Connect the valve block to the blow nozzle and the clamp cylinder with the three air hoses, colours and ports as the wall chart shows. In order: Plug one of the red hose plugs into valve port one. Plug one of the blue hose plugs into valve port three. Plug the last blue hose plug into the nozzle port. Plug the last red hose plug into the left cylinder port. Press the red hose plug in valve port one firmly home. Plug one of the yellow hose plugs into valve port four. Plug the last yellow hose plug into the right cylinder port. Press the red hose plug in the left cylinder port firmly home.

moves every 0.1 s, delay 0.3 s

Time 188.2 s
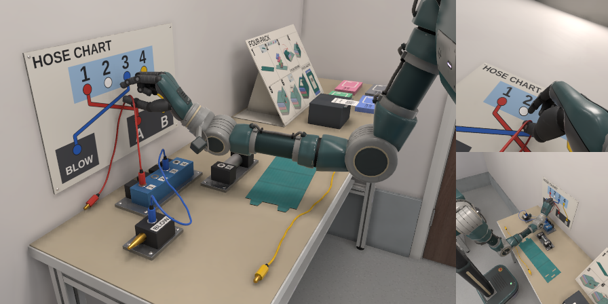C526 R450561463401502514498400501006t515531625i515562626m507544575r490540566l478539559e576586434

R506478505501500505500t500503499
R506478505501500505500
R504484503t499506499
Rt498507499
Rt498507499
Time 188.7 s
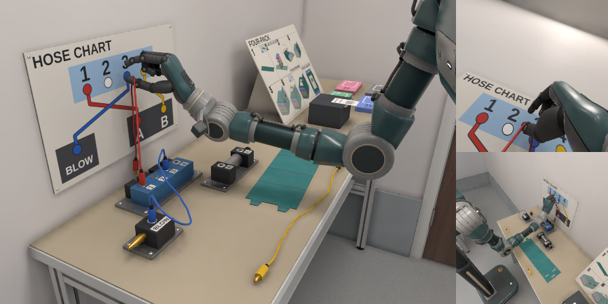C526 R452550467401494514506400499009t516528625i515562626m507544575r490540566l478539559e576586437

hold
Rt499504499
hold
R501499499
hold
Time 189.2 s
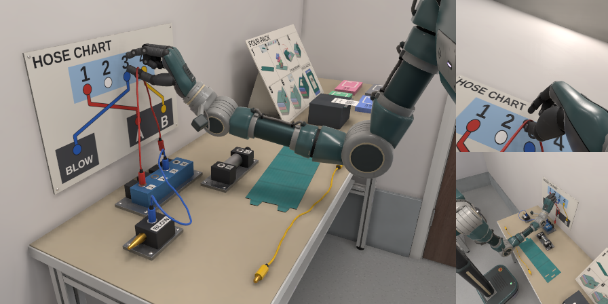C526 R453547468401492514508400499004t515533625i515562626m507544575r490540566l478539559e575585438

Rt499502499
R502499501
R510499512500501501500
R518500524t499501500
R523500531500501500500
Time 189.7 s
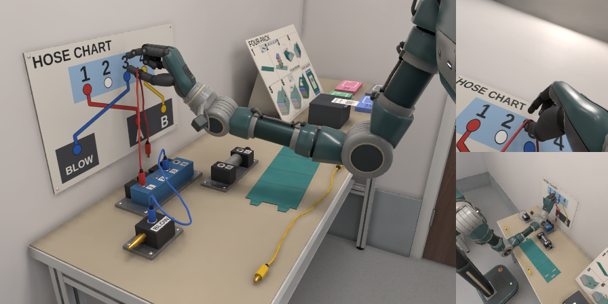C526 R453547468401492514508400499004t515534624i515562626m507544575r490540566l478539559e575585438

R523499533500502500500
R523498532500502500500e512500515
R523499532501502500500
R523507530500502499500t498505499
R522514529500502498500
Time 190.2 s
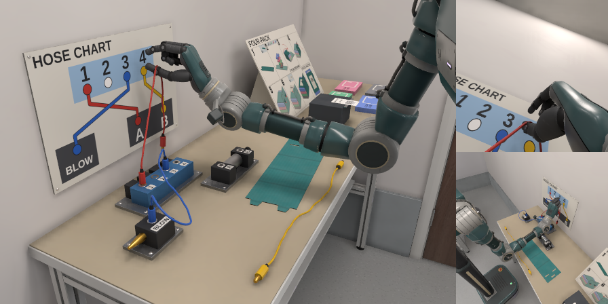C526 R462548482402491516509400499008t516530625i515562626m507544575r490540566l478539559e581586444

R522517528500502497500t498504499
R522517528
R522517528499501498500t498503499
R521518526499502497500
R517518520499502496500t499501499
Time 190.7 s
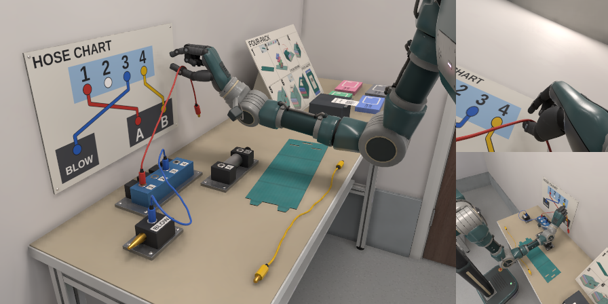C526 R473553498402494519506400498004t515533624i515562626m507544575r490540566l478539559e589586451

R512519513499502496500
R509519510499501495500t499500500
R509519509499501495500t500499500
R510519510499502495500
R509520509499502495500t500499500
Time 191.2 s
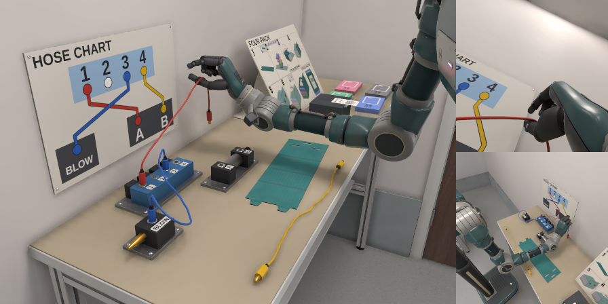C526 R481564510402500522500400500003t514535623i515562626m507544575r490540566l478539559e596585456

R506517505499501495500
R503515502499500495500t500499501
R501513500499500496500
R501513500499500496500
R501513499499500495500
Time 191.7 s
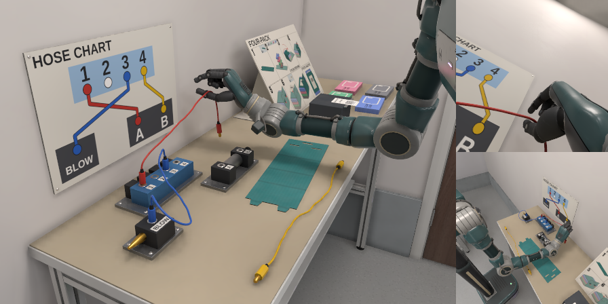C526 R485574514403509524491400502005t515533624i515562626m507544575r490540566l478539559e599584458

R502512500499500495500
R501508499
hold
hold
hold
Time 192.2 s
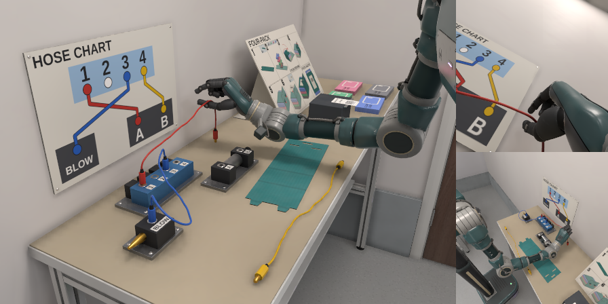C526 R485581515404517524483401504006t515532625i515562626m507544575r490540566l478539559e601584459

hold
hold
R501498499
Rt499501499
hold
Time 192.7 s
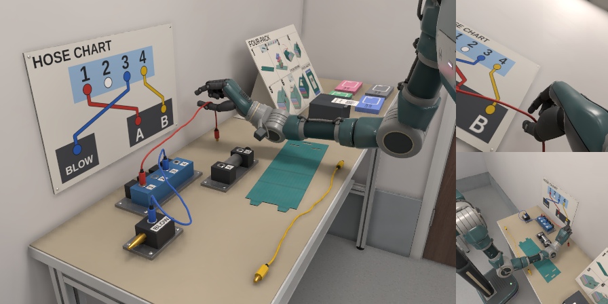C526 R485582515404517524483401504006t515532625i515562626m507544575r490540566l478539559e601584459

hold
hold
hold
hold
hold
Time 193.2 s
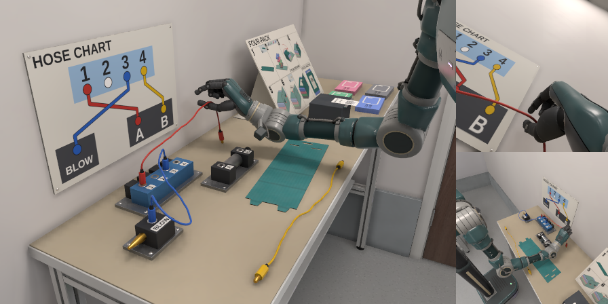C526 R485581515404517524483401504005t515533624i515562626m507544575r490540566l478539559e601584459

Rt500499501
hold
hold
hold
hold
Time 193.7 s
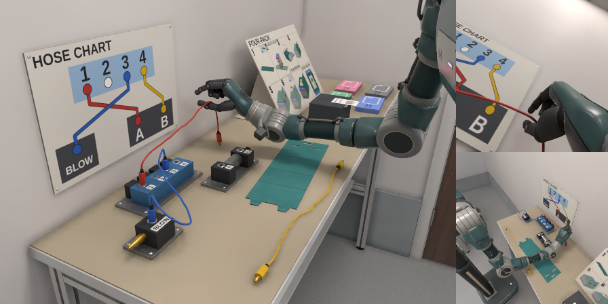C526 R485581515404517524483401504006t515532624i515562626m507544575r490540566l478539559e601584459

hold
Rt500501500
R501499499500500499500
R500504498499501495500t500501499
R499510496498503491500
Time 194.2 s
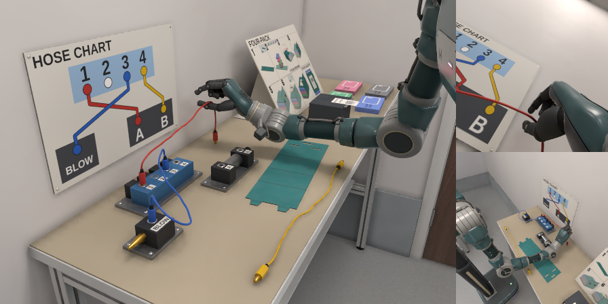C526 R485581515404517524483401504006t515532625i515562626m507544575r490540566l478539559e601584459

R498513495497505488500
R498514495497505487500
R498514496497505486500
R498515496497505486500t500498501i500502500
R498514493497505485500t500493501i500507500
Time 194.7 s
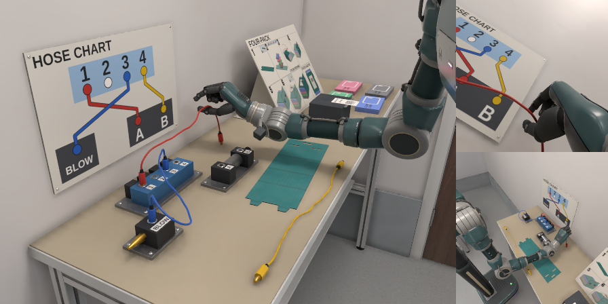C526 R484586514409531528470405508005t515533624i515562626m507544575r490540566l478539559e604584458

R499513491497506484500
R500512490497506482500t500495500
R501512490497506482500
R500511490497506482500
R499511490497506482500
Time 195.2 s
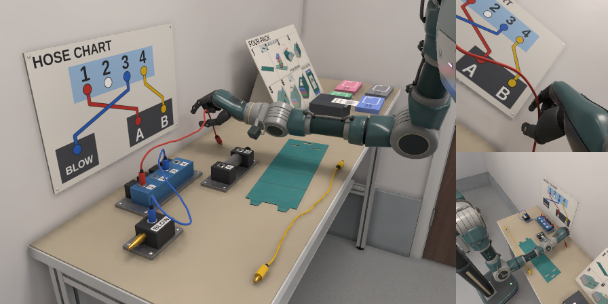C526 R483595512424556533447417517014t515527625i515568626m507544575r490540566l478539559e608584458

R500507491497506482500e497492519
R503504494498506484500e496491519
R504502495499506485500e494492516
R503502495499505485500e489494512
R502501495499505484500e486495511
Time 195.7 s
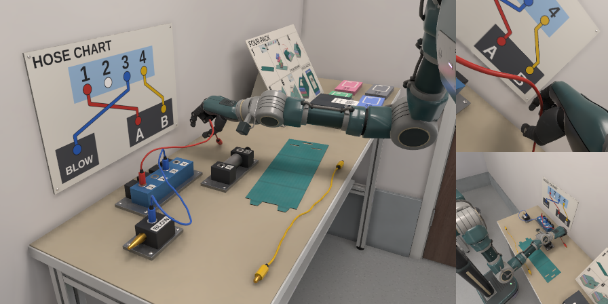C526 R484602507450578537426439528015t515526625i515569626m507544575r490540566l478539559e608582464

R502501495498505485500
R501501495498505485500
R500501495499504485500
R502500497501505485500
R505501500504506486500
